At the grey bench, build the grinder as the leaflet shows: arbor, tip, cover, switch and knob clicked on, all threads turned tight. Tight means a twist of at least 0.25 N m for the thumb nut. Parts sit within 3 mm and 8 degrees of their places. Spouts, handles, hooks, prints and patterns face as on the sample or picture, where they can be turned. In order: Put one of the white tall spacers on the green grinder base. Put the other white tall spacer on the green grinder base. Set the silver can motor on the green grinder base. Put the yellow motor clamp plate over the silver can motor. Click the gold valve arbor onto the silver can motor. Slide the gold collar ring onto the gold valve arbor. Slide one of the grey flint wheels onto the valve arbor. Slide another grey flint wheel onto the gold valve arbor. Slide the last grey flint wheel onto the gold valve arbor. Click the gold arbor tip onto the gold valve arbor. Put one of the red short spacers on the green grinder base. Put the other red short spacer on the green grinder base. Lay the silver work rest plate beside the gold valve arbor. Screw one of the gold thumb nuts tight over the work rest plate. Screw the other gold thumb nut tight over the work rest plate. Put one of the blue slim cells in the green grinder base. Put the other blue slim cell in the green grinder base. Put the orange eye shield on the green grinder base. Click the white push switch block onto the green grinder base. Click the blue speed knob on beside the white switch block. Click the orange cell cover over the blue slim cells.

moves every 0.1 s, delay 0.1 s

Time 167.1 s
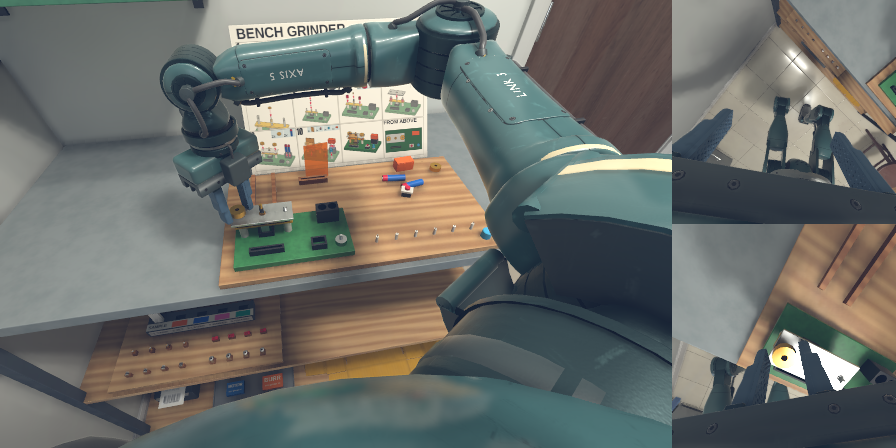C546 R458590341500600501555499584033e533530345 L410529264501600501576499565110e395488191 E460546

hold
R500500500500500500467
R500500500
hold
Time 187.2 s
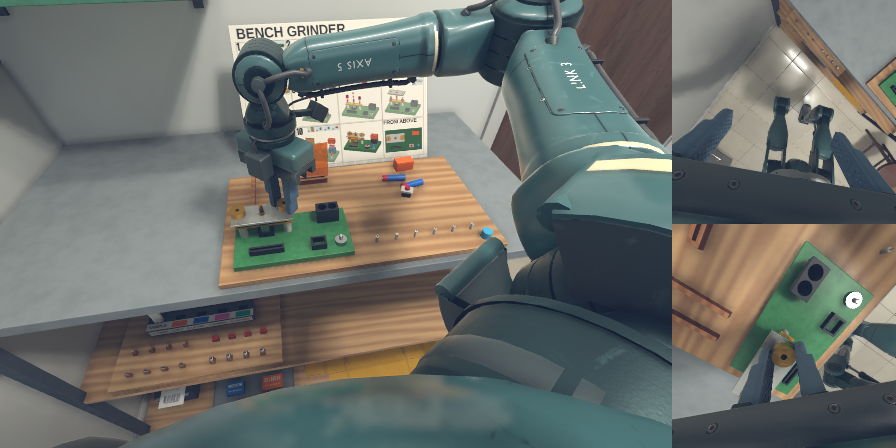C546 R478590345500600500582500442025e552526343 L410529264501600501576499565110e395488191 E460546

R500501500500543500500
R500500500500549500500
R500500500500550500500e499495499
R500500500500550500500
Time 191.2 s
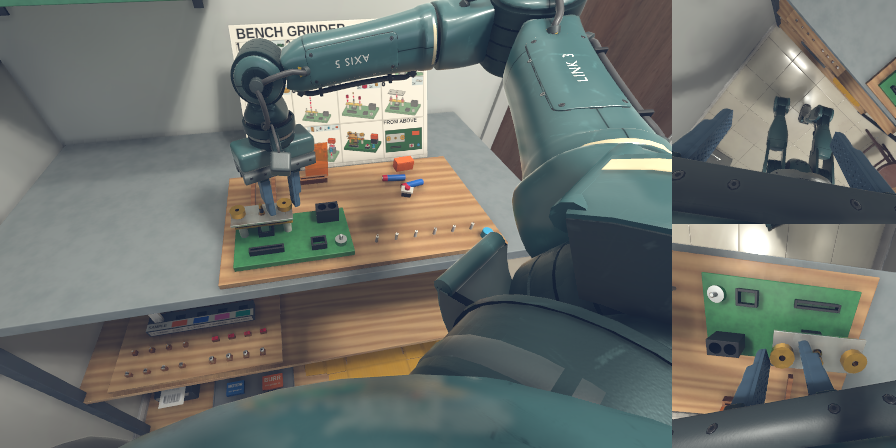C546 R477590345500600500419501442034e552523343 L410529264501600501576499565110e395488191 E460546

R500500500500445501500
R500500500500445500500
R500500500500445500500e500500500
R500500500500445500500
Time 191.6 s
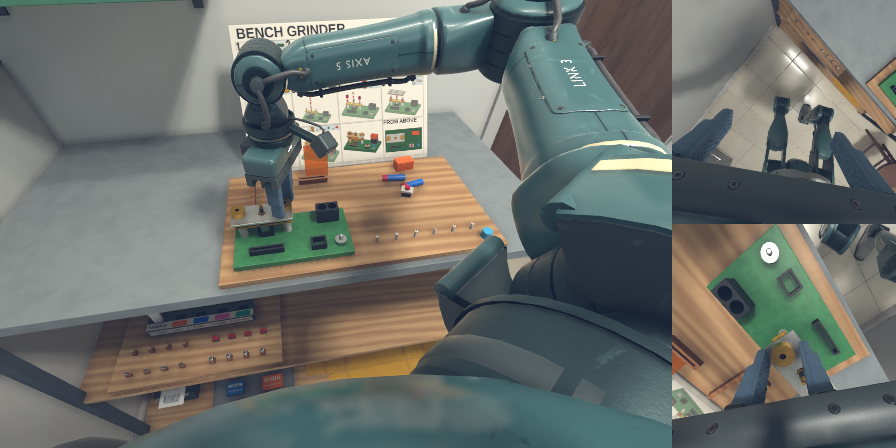C546 R477590345500600500488500401034e552525343 L410529264501600501576499565110e395488191 E460546

R500500500500445500500
R500501500500445500500
R500500500500445500500e500500500
R500500500500445500500
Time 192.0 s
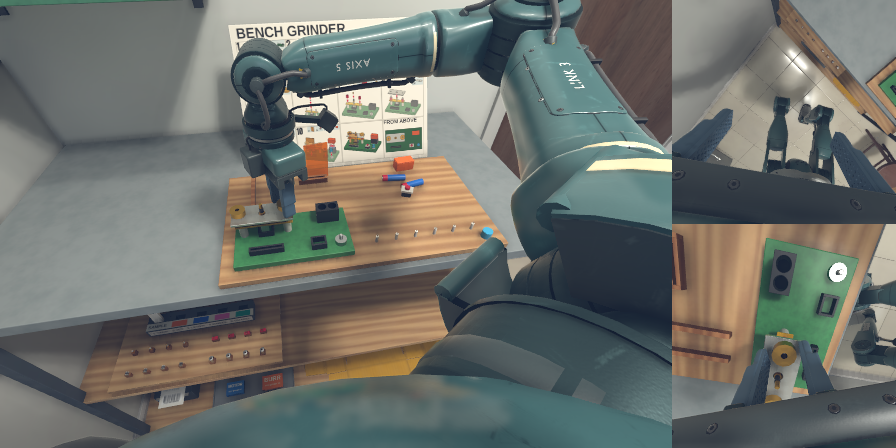C546 R477590345500600501565500424034e552526343 L410529264501600500576499565110e395488191 E460546

R500499500500445500500
R501500500500445500500
R500500500500444500500
R500500500500445500500e500500500
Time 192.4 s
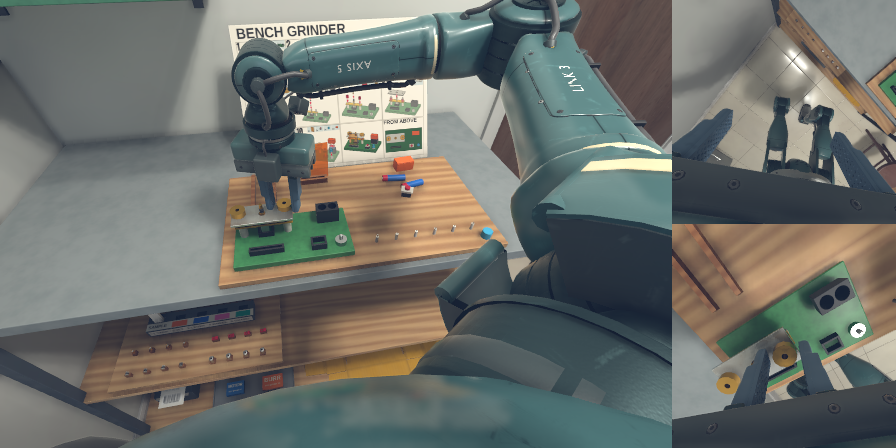C546 R477590345500600501600500495034e552527343 L410529264501600500576499565110e395488191 E460546

R500500500500445500500
R499500500500445500500
R500500500500445500500
R500500500500457500500e500500500
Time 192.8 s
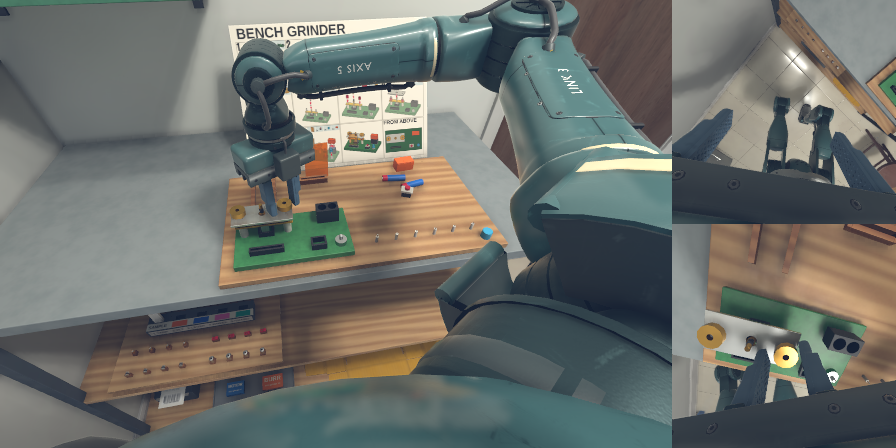C546 R477590345500600501572500570034e553528344 L410529264501600501576499565110e395488191 E460546

R500500500500479500500
hold
hold
R500500500500500500467
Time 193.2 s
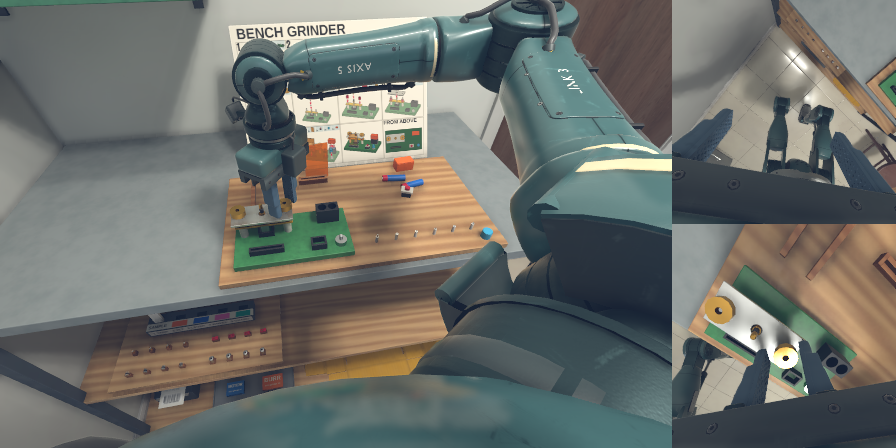C546 R477590345500600501549500587034e553528344 L410529264501600501576499565110e395488191 E460546

hold
hold
hold
hold
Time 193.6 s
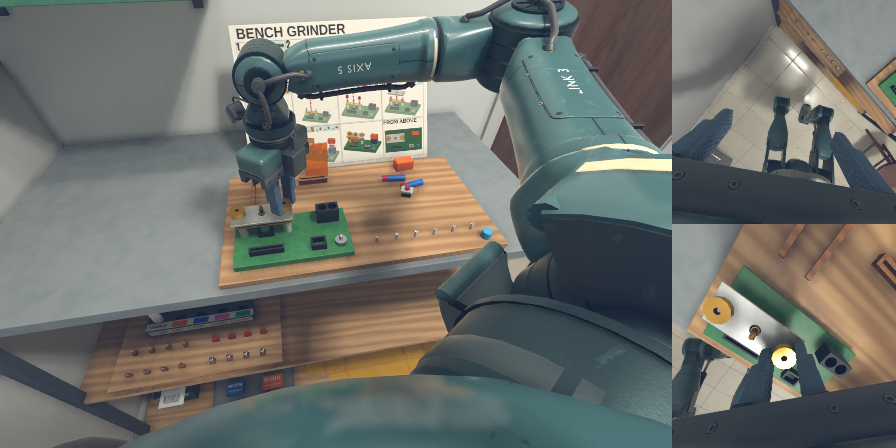C546 R477590345500600501548499587025e553528344 L410529264501600500576499565110e395488191 E460546

hold
R500500499499504500500
R500501499499512500500
R499501499500526500500
R499501499499542500500
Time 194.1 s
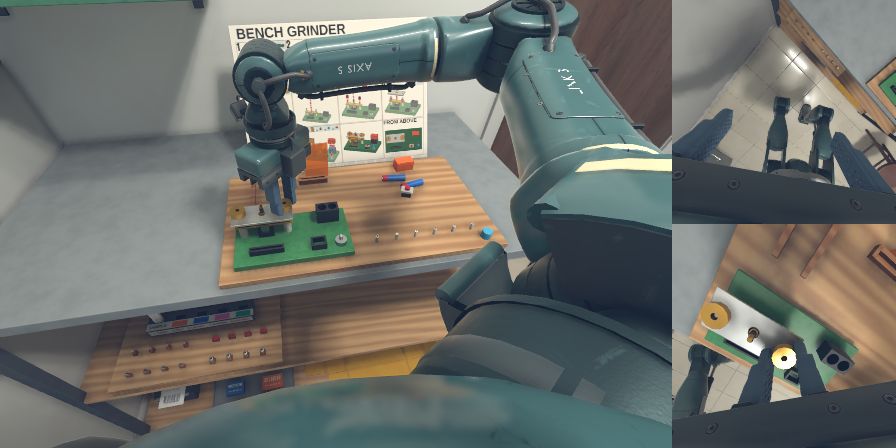C546 R477590345500600501559499581025e553528344 L410529264501600501576499565110e395488191 E460546

R499501499499552500500e498498500
R499501499500555500500
R499501498500556500500
R499501498499556500500e499496499
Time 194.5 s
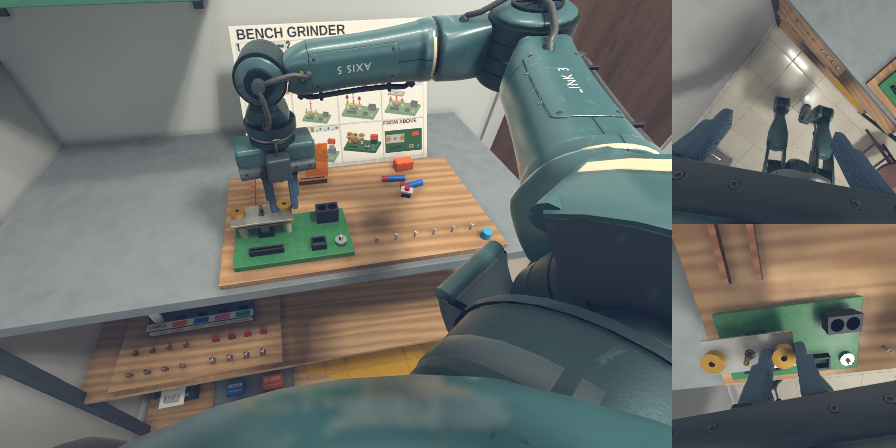C546 R477590345500600501598500518025e552528344 L410529264501600501576499565110e395488191 E460546

R499501498499556500500
R498501498500555500500
R498501498500556500500
R498501498500556501500
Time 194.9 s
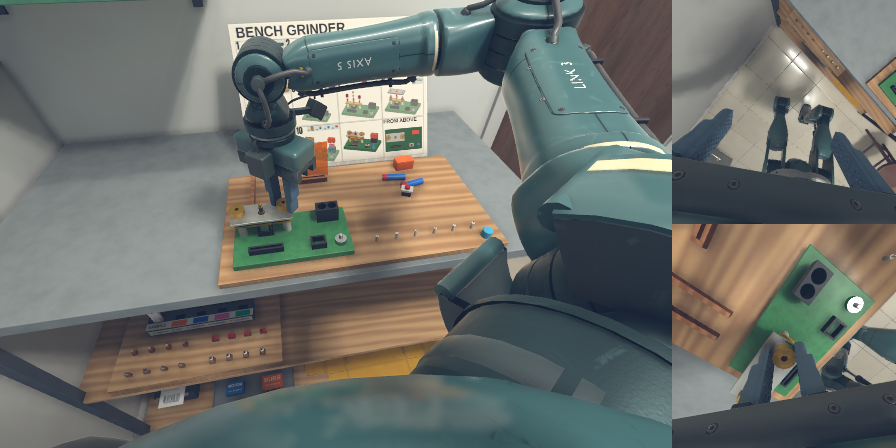C546 R478589345500600501580500440025e552526343 L410528264501600500576499565110e395488191 E460546

R498501499500556501500e499497500
R498501499500556500500
R497501499500556500500
R497501499500556500500e497495499
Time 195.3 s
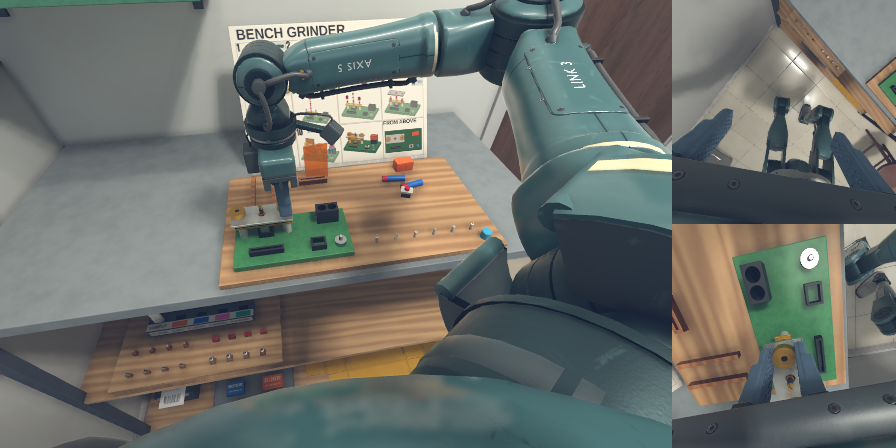C546 R478590345500600501510501401025e552526343 L410529264501600501576499565110e395488191 E460546

R497501499500556500500
R497501500500556500500
R497501500500555500500
R498501500500556500500
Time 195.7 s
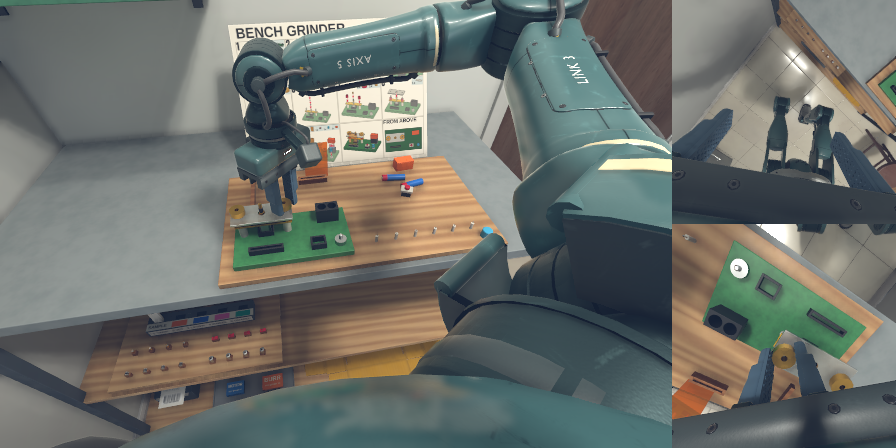C546 R478590345500600500434500425025e552524343 L410528264501600501576499565110e395488191 E460546

R498501500500556500500e498494499
R498501500500556500500
R498501500500556500500
R498501500500556500500
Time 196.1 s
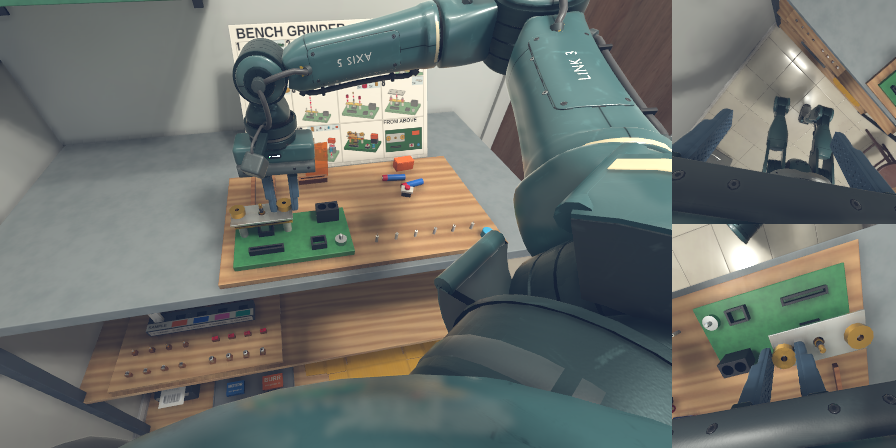C546 R478590345500600500400500498025e552522343 L410528264501600501576499565110e395488191 E460546

R499501500500556500500
R499501500500556500500e498494499
R499501500500556499500
R499500500500555499500
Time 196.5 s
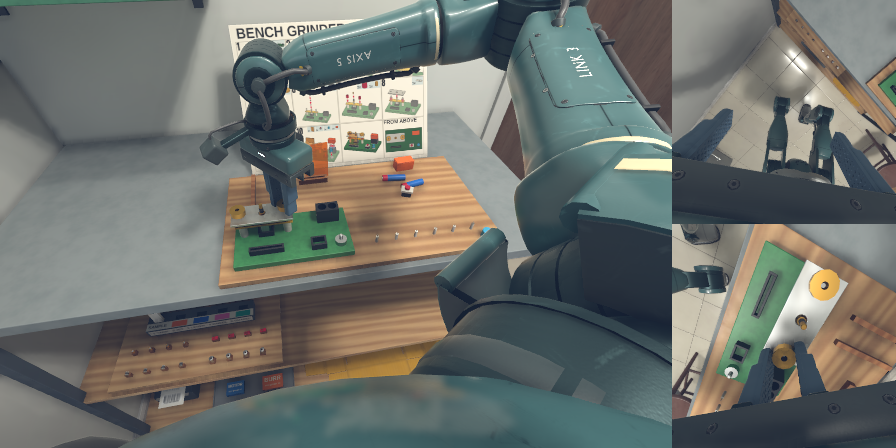C546 R477590345500600501431499572025e552521342 L410529264501600501576499565110e395488191 E460546

R500500500500543499500
R500500500500521500500
hold
hold
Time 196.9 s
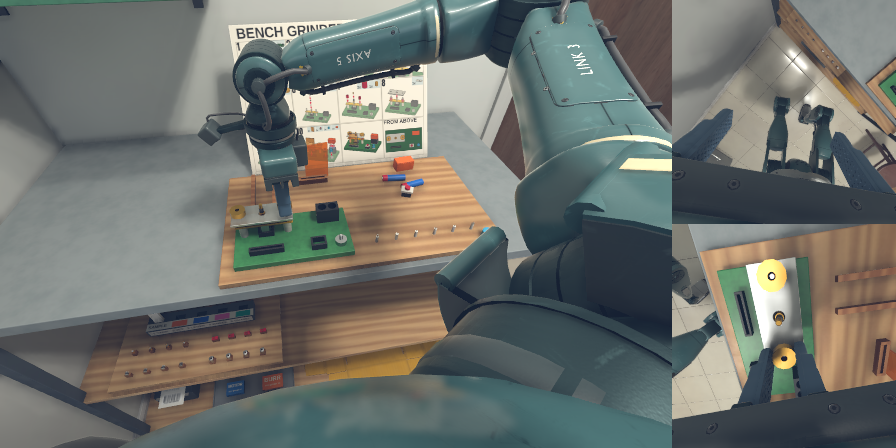C546 R477590345499600501474499596025e552520342 L410529264501600500576499565110e395488191 E460546

R500500499499500500510
R500500499499500500509
hold
hold
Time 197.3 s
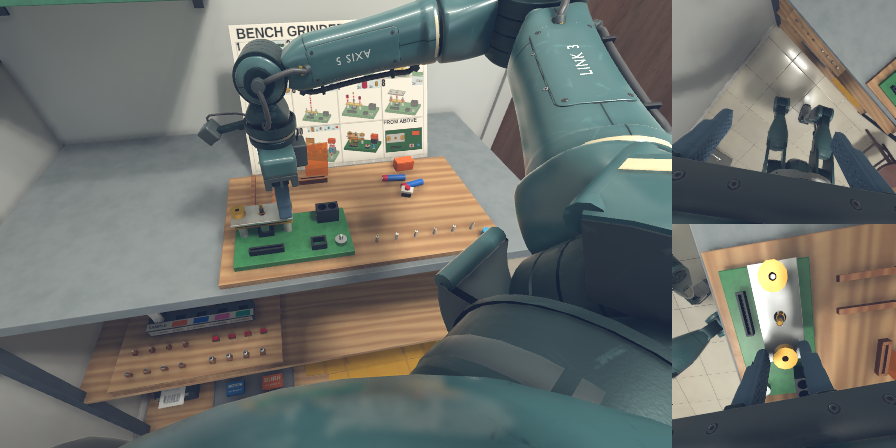C546 R477590345499600500474500596034e552520342 L410529264501600501576499565110e395488191 E460546

R500500501500499500500
R500500501501492500500
R501500500501482500500
R501500499500466500500
R500500500500453500500e500500500
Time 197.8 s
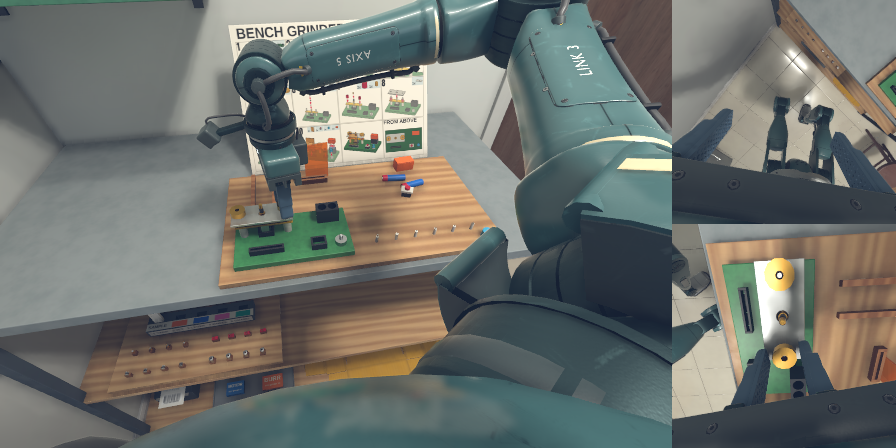C546 R478590345500600501461499592034e552521342 L410529264501600501576499565110e395488191 E460546

R500500501500447500500
R500500500500445500500
R500500500500445500500
R500500500500445500500
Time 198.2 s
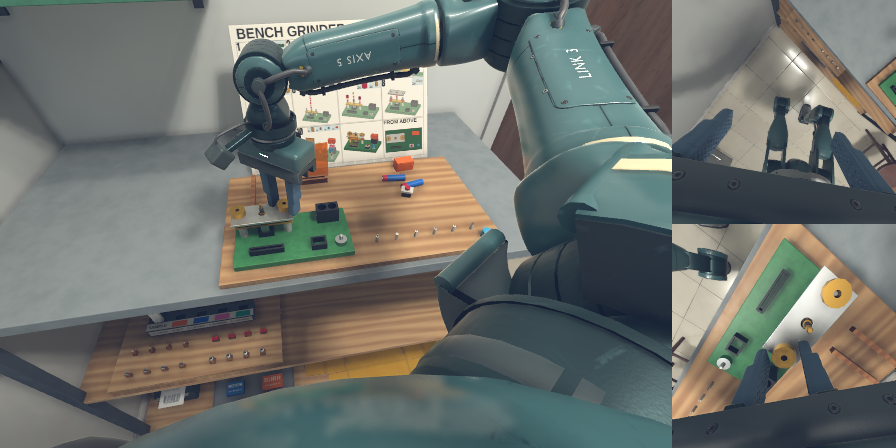C546 R478590345500600501409500541034e552522343 L410529264501600501576499565110e395488191 E460546

R500500500500445500500e500500500
R500500500500444500500
R499500500500444500500
R500501500500445501500
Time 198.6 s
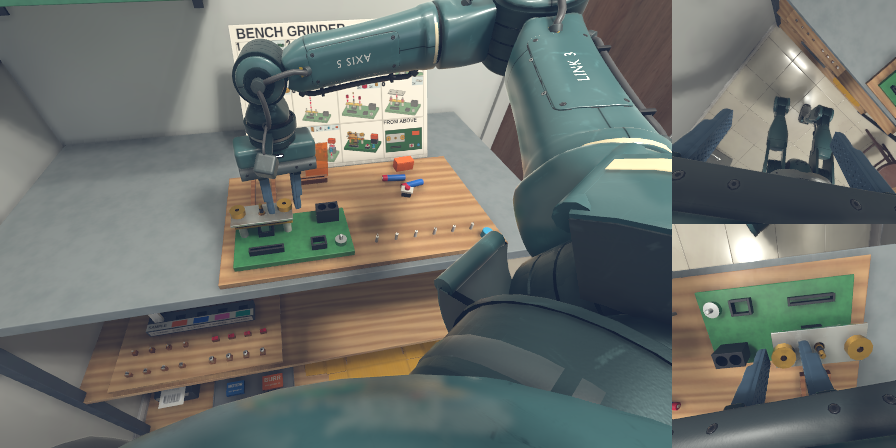C546 R478590345500600501408500461034e552523343 L410529264501600501576499565110e395488191 E460546

R500500500500445501500
R500500500500445500500e500500500
R500500500500445500500
R500500500500445500500
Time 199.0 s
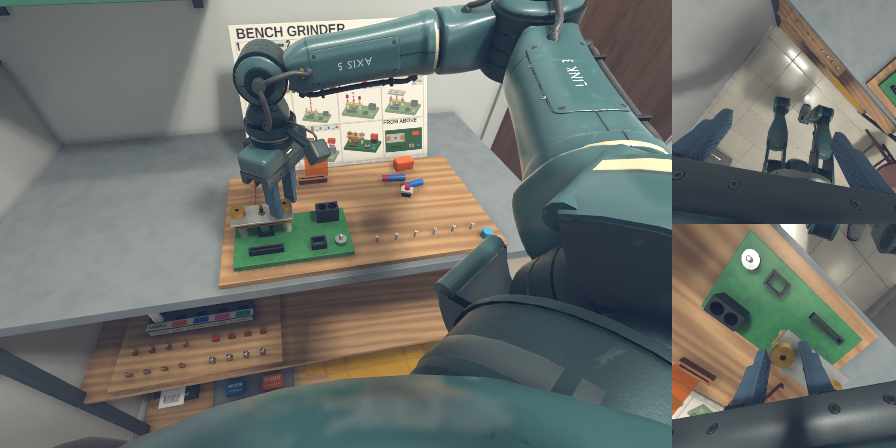C546 R477590345500600500466500406034e552524343 L410529264501600501576499565110e395488191 E460546

R501500500500445500500
R500500500500444500500e500500500
R500500500500445500500
R499500500500445500500
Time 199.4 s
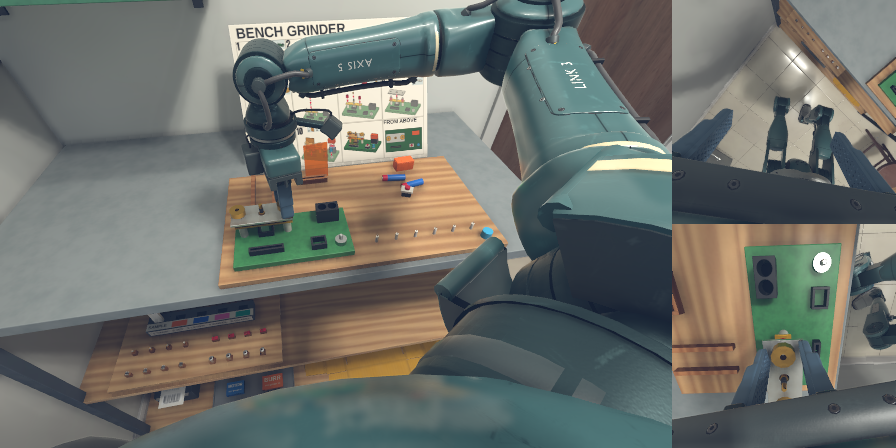C546 R478590345500600500546500411034e552525343 L410529264501600500576499565110e395488191 E460546

R500500500500445500500
R500500500500445500500
R500500500500445500500e501500500
R500500501500445500500
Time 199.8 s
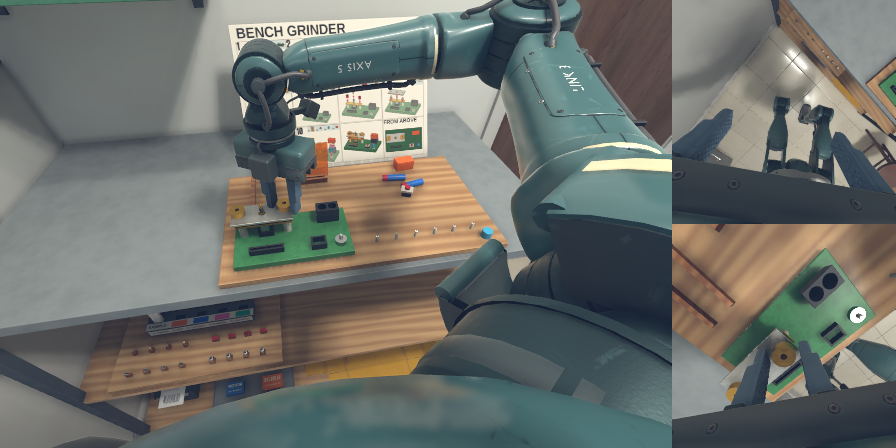C546 R477590345500600501596500474034e552527343 L410528264501600501576499565110e395488191 E460546

R500500500500444500500
R500500500500444500500
R500500500500445500500e500500500
R500500500500449500500
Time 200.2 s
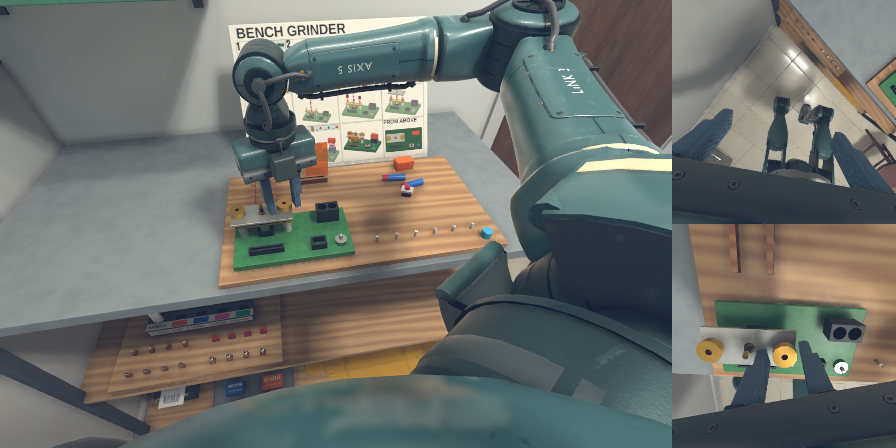C546 R477590345500600501585500553034e553528344 L410528264501600501576499565110e395488191 E460546

R500500500500468500500
R500500500500489500500
hold
R500500500500500500467
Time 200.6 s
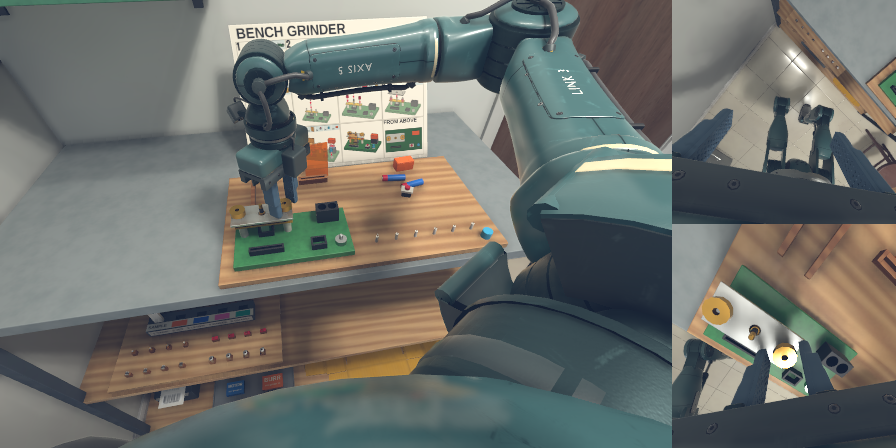C546 R477590345500600501550500587034e553528344 L410529264501600500576499565110e395488191 E460546

hold
hold
hold
R500500499500501500500
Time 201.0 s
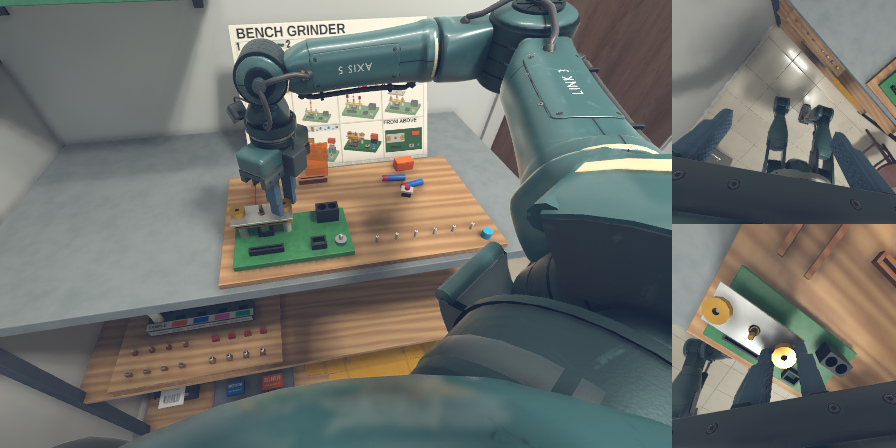C546 R477590345500600501550499587025e553528344 L410529264501600500576499565110e395488191 E460546

R500501499500508500500
R500501499499518500500
R500501499499534500500
R500501499500548500500e499498500
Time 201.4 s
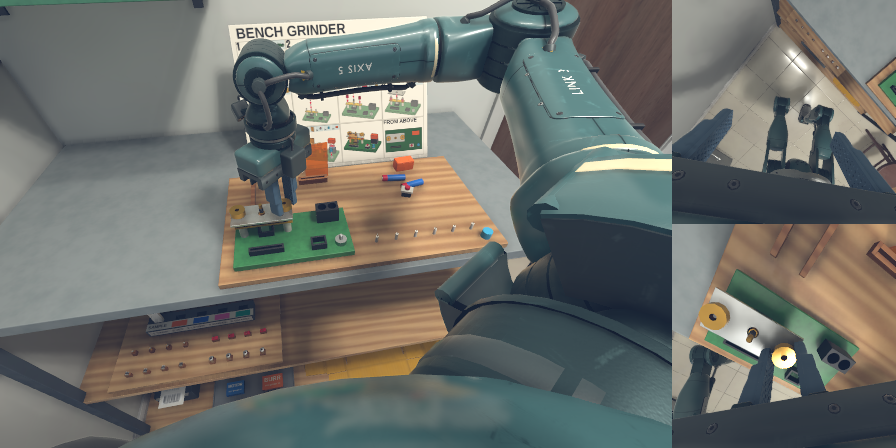C546 R478590345500600501560500580025e553528344 L410529264501600501576499565110e395488191 E460546

R500501499500554500500
R500501499499555500500
R500501499499555500500e499495499
R499501499500555500500
